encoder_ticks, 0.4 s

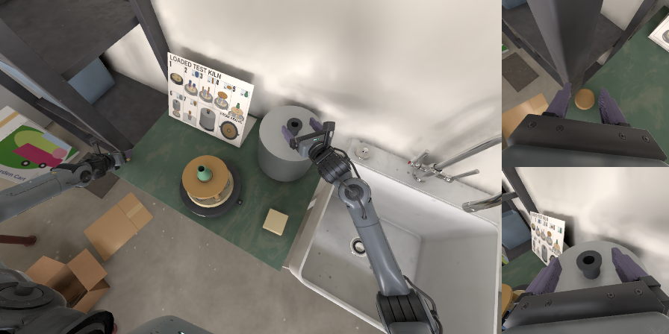R joints 29 19 -39 90 -19 -24 -143, 656 5 285, 74 60 -32, 63 -78 0, 94. L joints 6 73 -52 67 0 -9 -81, 423 712 47, 60 30 -74, 45 -89 -1, 52. Torso joints 550. Base. Head 20 66. Camera 216 20 860, 38 14 -91, 34 -94 0
2383,2268,1602,3072,1834,1774,423,94,2116,2874,1454,2810,2050,1947,1126,52,550,0,0,2048,2274,2798

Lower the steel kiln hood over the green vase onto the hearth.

2383,2268,1602,3072,1834,1774,423,94,2116,2874,1454,2810,2050,1947,1126,25,550,0,0,2048,2273,2798
